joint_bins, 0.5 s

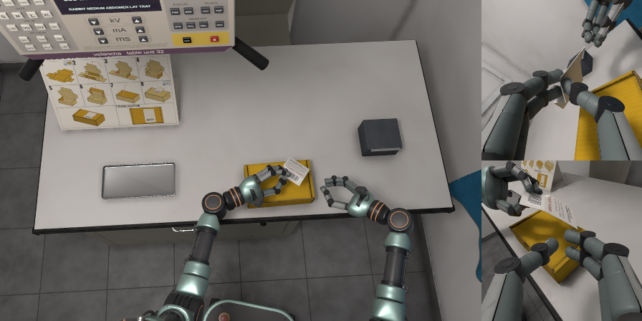R joints 15 13 76 80 -70 13, 587 -133 959, 39 85 -36, 89 -44 -7, 7, tips 0 -13 146, 12 11 146, -12 11 146. L joints 8 -7 74 89 -53 -61, 592 2 976, 59 -81 0, -51 -37 -78, 0, tips 0 7 145, 12 -6 146, -12 -6 146. Torso joints 811. Base. Camera 173 68 2234, 33 6 -94, 19 -98 1

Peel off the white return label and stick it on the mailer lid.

129 127 128 125 128 129 12 128 128 128 128 128 128 128 128 128 129 129 127 130 128 128 0 128 128 128 128 128 128 128 128 128 128 132 44 163
